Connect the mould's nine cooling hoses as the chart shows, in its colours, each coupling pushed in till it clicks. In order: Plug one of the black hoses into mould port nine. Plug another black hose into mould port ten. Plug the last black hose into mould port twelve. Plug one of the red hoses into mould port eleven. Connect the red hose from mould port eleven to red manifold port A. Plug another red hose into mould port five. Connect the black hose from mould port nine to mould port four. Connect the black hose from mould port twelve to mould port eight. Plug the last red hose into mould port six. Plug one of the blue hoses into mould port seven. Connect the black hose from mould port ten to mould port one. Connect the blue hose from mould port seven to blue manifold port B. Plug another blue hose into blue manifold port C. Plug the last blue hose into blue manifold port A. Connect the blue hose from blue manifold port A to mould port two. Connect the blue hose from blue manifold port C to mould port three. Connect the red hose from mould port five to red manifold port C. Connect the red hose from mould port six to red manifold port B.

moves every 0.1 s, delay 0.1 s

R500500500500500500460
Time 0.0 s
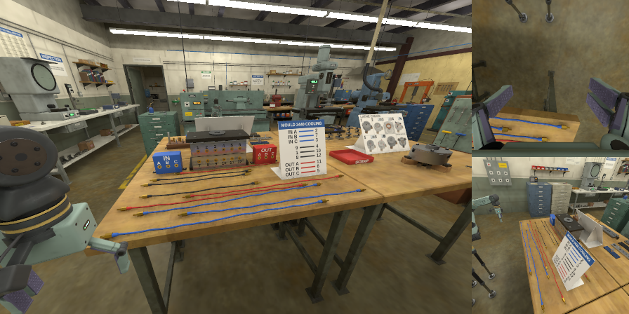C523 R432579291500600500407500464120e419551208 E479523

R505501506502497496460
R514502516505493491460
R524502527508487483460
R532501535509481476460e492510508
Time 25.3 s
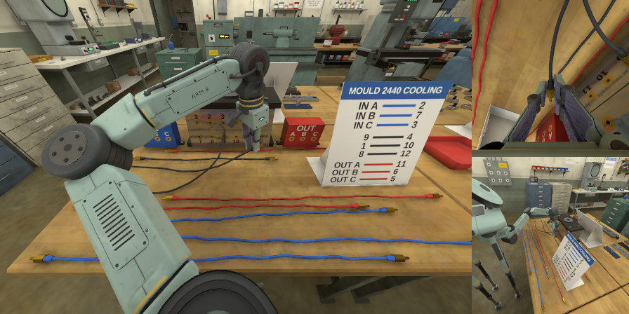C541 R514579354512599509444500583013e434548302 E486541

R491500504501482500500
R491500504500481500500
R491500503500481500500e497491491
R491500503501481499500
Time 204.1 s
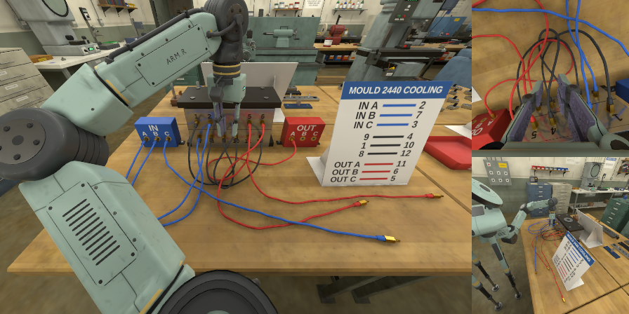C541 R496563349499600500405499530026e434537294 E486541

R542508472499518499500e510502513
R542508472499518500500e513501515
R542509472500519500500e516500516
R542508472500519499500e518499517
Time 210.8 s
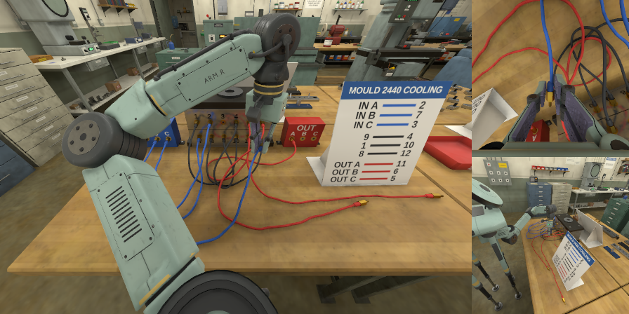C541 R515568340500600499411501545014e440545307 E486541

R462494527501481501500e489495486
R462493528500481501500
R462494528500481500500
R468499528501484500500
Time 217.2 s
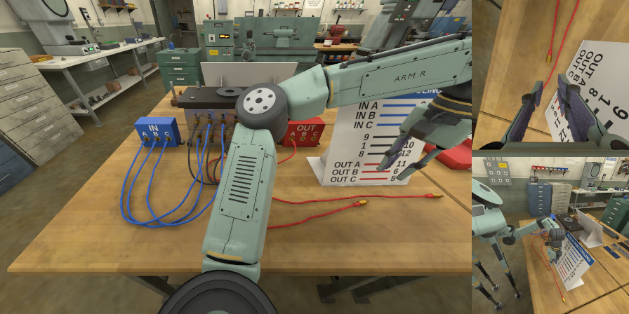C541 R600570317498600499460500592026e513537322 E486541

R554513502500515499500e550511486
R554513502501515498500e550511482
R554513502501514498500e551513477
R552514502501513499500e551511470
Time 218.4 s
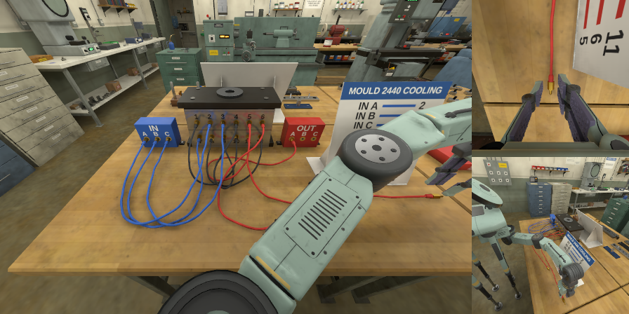C541 R644587318499600500499500600026e559550302 E486541

R500500500
R500501500
R500508501500501500500
R501516502
R501521502500501500500
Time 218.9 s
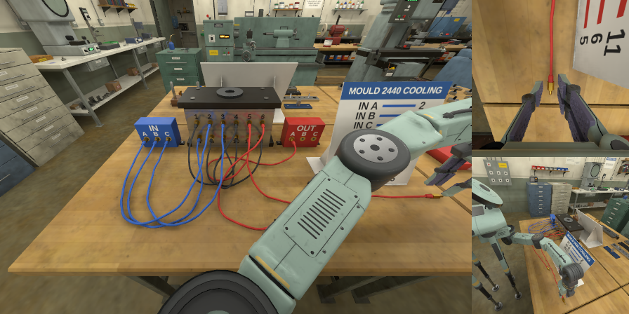C541 R644588318499600500499500600026e558551303 E486541

R500520501
R500516500
R500512500
R500507500
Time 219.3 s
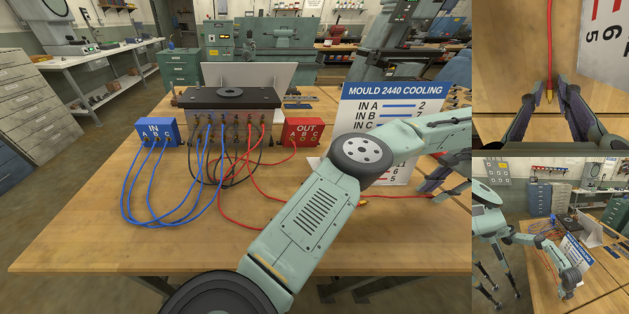C541 R644596319499600500500500600026e557555306 E486541

hold
R500502500
R500502500500500500490
R500502500500500500490
R500502500500500500490
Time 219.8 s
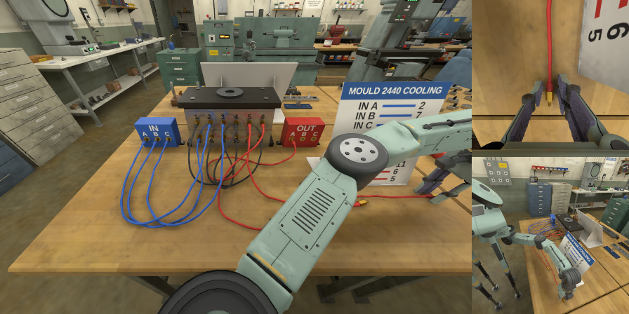C541 R644597319500600500500500600026e557556307 E486541

R500502501500500500478
hold
hold
hold
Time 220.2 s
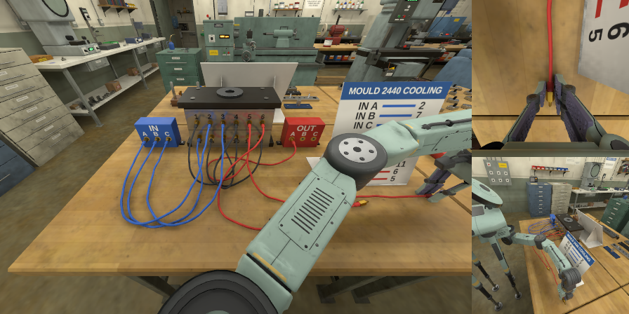C541 R644598319500600500500500600015e556556307 E486541

hold
hold
hold
R498490497e499491497
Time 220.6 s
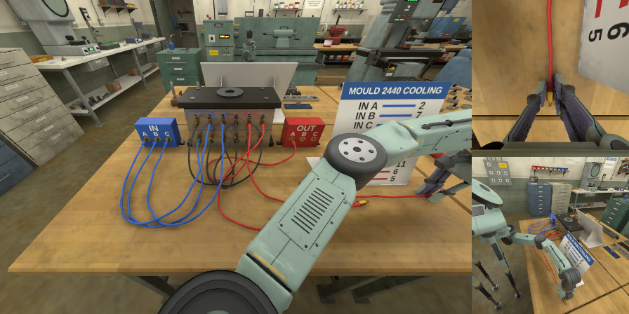C541 R644598319500600500500500600014e556556307 E486541

R494477493
R488464490
R481460490
R469463492499498500500
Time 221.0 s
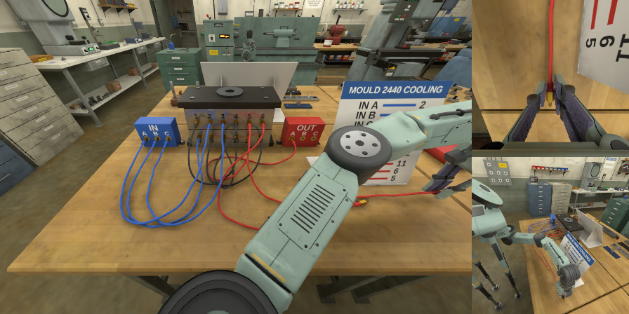C541 R641589316500600500500500600014e554550307 E486541

R458472494499497500500e460480522
R450480497498496500500e450482526
R447485498498496500500e449488524
R446488498498496500500e448491521
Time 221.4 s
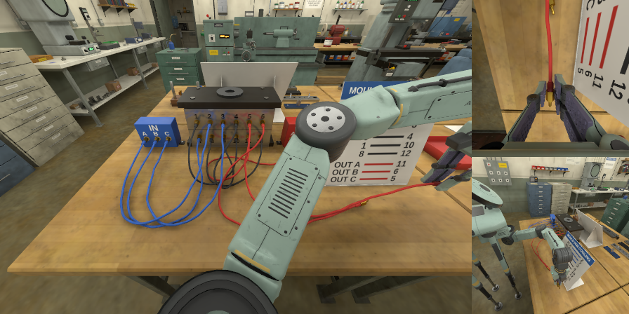C541 R625576313502600500496500600014e538542315 E486541

R446489498498496500500e449492516
R446488499498496500500e449493513
R446487499498496500500e449495510
R445487499497496500500e449496507
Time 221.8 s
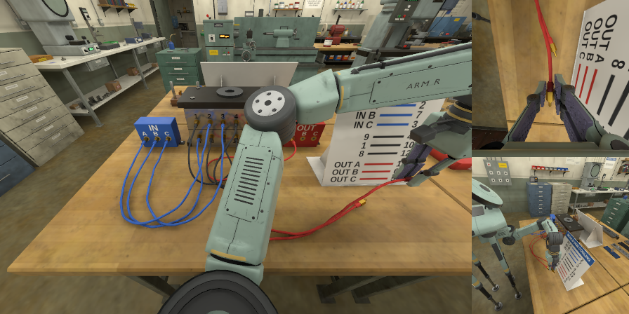C541 R602571313503600499490501600014e515538323 E486541

R446488499497496500500e450498503
R447489501497494500500e449500501
R446490502497491499500e447503499
R446492505496487498500e444506496
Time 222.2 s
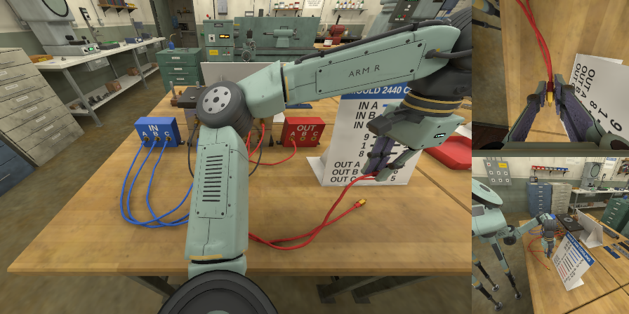C541 R579566312505600496483504598014e492537324 E486541

R448493507495485497500e443509493
R454495509495483496500
R460497511495482496500
R467499514495482496500
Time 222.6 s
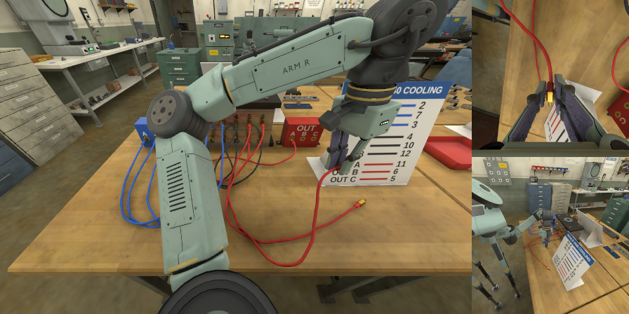C541 R557563315512599493463511592014e468541321 E486541

R472499516495482496500
R478499519495482496500
R484499523495482496500
R490501527495482496500e484505492
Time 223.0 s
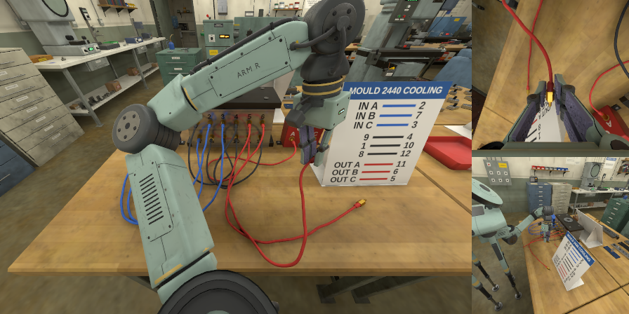C541 R545563321521597490441520578014e454546317 E486541

R494501530496482496500e488502493
R497500531496482495500
R500500532496482495500
R500502533496482496500
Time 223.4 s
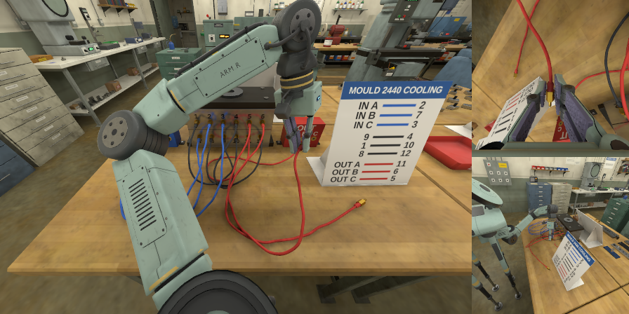C541 R542562334530595490424530558014e448548315 E486541

R501502533496482496500
R505503532497482495500e500500500
R511506532497482495500
R521511532496482495500
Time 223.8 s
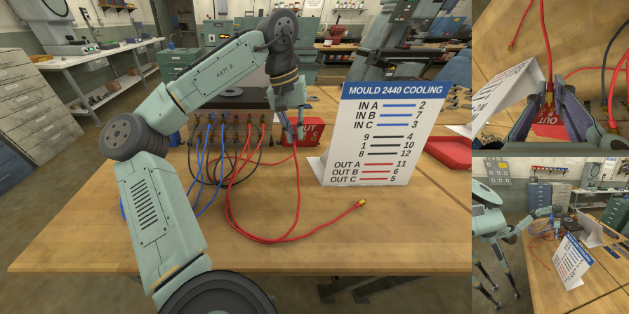C541 R543563348538592493414538534014e448549315 E486541

R532516531496483495500
R540520527497485496500e522503514
R542521522498487497500e524502513
R537522516499490498500e521505512
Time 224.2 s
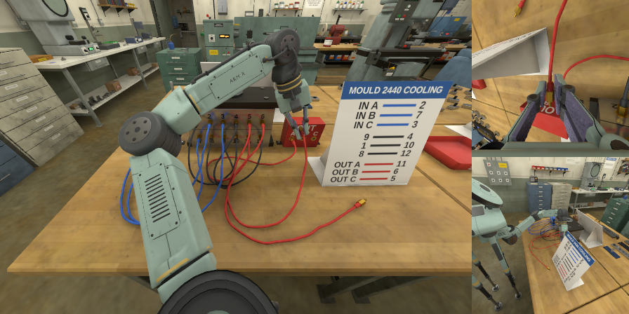C541 R555570361545589497411545510014e456550320 E486541

R531523511500494498500e517508510
R526524507500497498500e514509509
R523525504e512510508
R520524502e511509507
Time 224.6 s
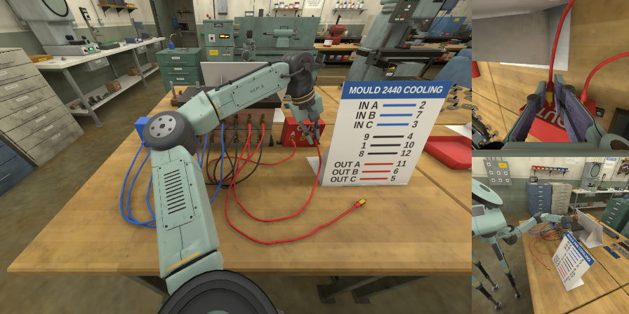C541 R569580366547588500412547500014e464553325 E486541

R517520501
R510511501
hold
hold
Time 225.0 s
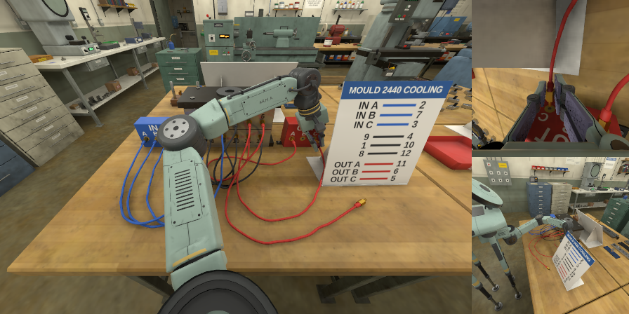C541 R576588367548588500412548500014e468556328 E486541

hold
R500501502500499500500
R500501504499498500500
R501501506499498500500
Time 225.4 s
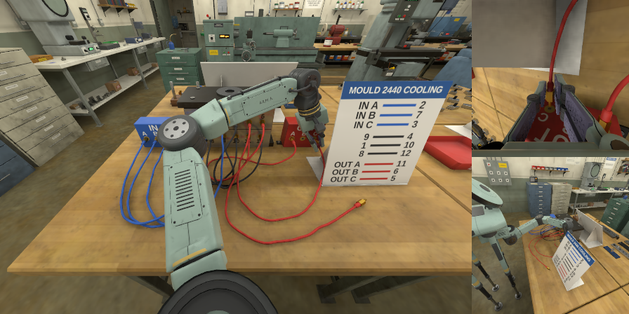C541 R576588368548588501412548499014e468556328 E486541

R501500507
R500500508
R499500509
R499500511
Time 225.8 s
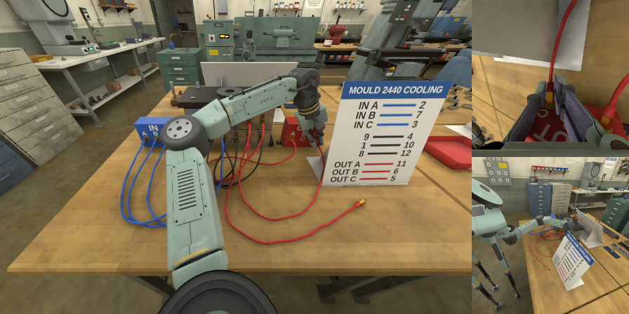C541 R576588370548588501412548497014e470557328 E486541

R499500512
R499500511
R499501513
hold
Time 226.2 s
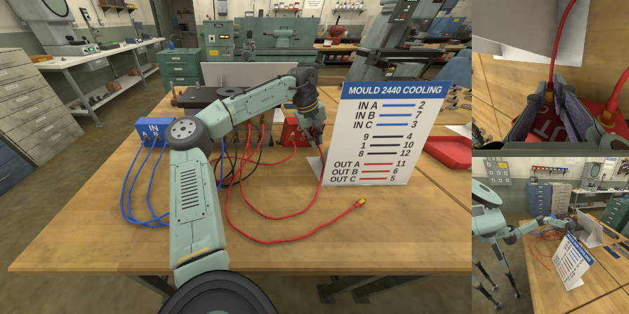C541 R576588372547588499412547498014e472558329 E486541

hold
R499501505
R499501502
R499500500
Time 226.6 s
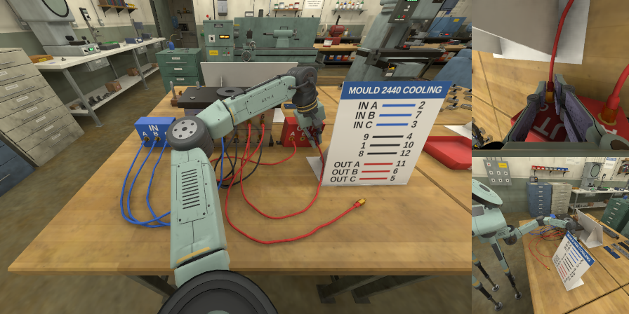C541 R576588373548588499412548498014e472558329 E486541

R499500499
hold
hold
R499500499500500501512
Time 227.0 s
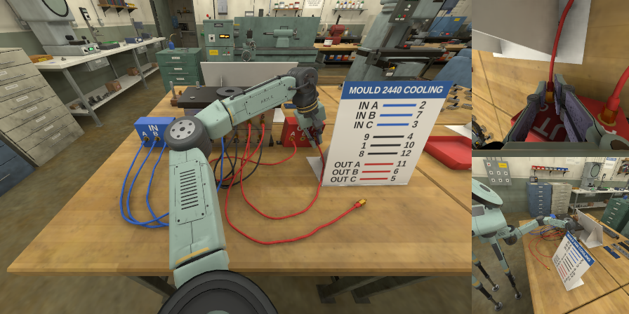C541 R576588373548588501412548498014e471558329 E486541

Re498495498
hold
R499500500
hold
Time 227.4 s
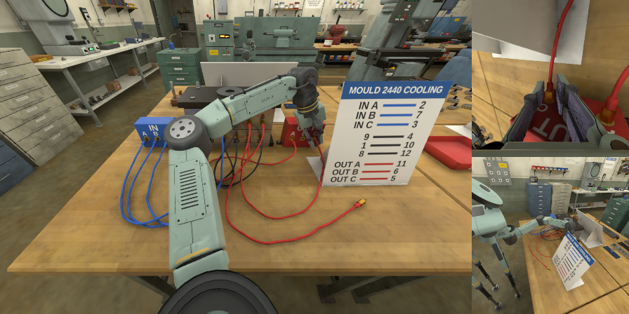C541 R576588373547588501412547498025e471557329 E486541

hold
R497494498
R491484495
R483475492e487487492
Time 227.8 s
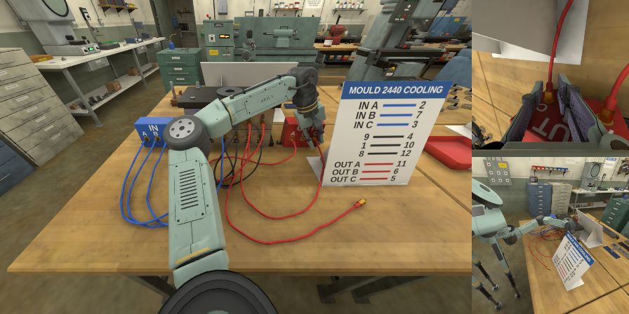C541 R575587372547588501412547497026e470557328 E486541

R477470489500501500500e482485489
R470470485501502501500e478486487
R463473480501504502500e473489485
R459477476501507503500e470492483
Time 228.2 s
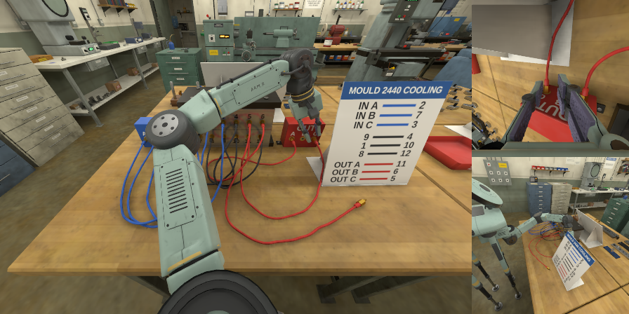C541 R566576368547588501412547499026e463551324 E486541

R458480472501509503500e470492481
R463484466502511505500e473493481
R470487458503514506500
R481492454503516507500
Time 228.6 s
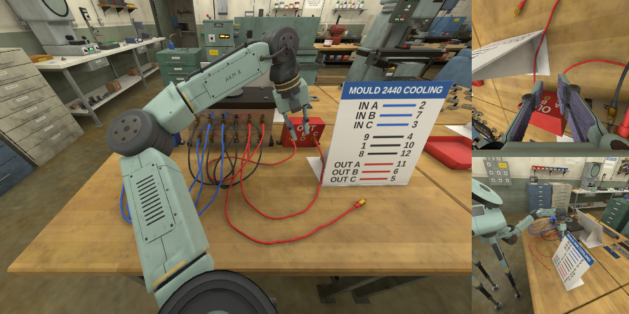C541 R549567355543590499410543511026e450548316 E486541

R490496452503517508500
R498499452503518508500e501491496
R503501454503518508500e505491499
R509503458503518508500e513489503
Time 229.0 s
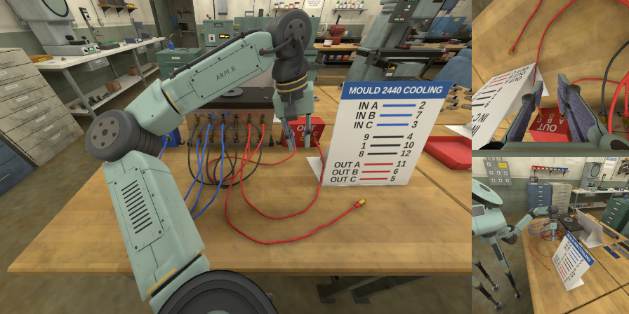C541 R543564336532594495412532535026e446545312 E486541

R517504463504518508500
R525506470503518507500
R532507476503518507500
R539509482504517507500e551498523
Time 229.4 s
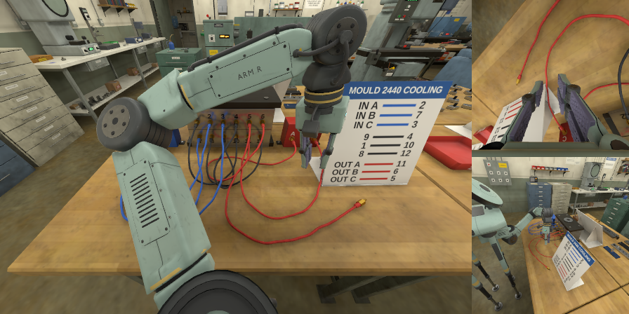C541 R550566320520598494421520559026e455540315 E486541

R546510486504517507500e560501524
R550512489504517507500e563497517
R552512491504517507500e564492508
R546517492504515506500
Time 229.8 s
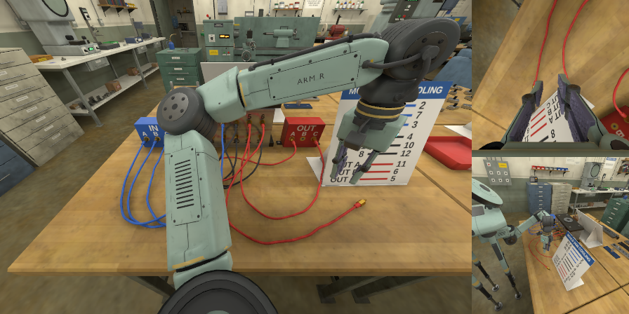C541 R569571313507600496438508578026e479539323 E486541

R537527494503512504500
R525532496502508502500
R511531499501504500500
R503523500
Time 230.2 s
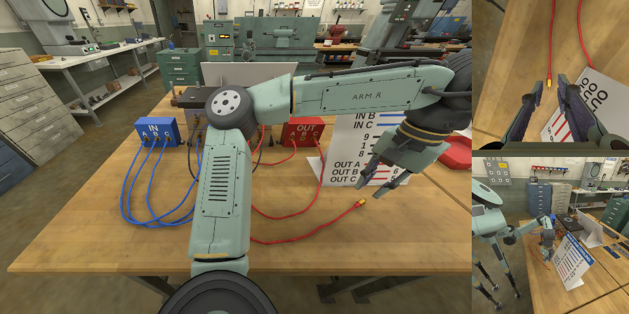C541 R585580310499600499452500588026e499540326 E486541

hold
R500502500
hold
hold
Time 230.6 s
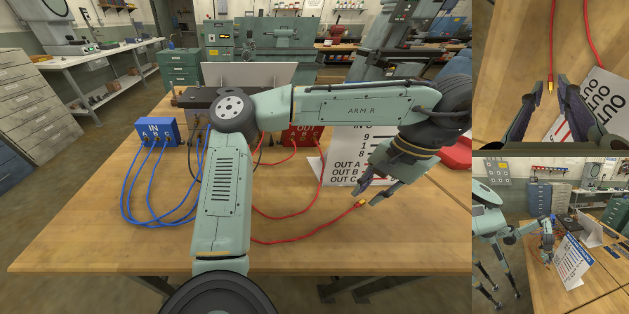C541 R586586310500600500453500588026e499543327 E486541

R500508501e499500500
R500517502
R499521502
R500520500
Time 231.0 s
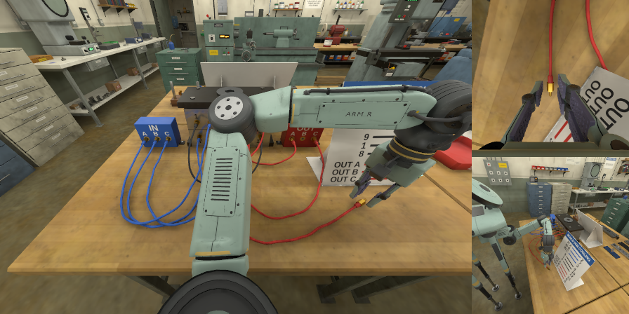C541 R586590311500600500453500588026e498544328 E486541

R500517500
R500512500
R500506500
hold
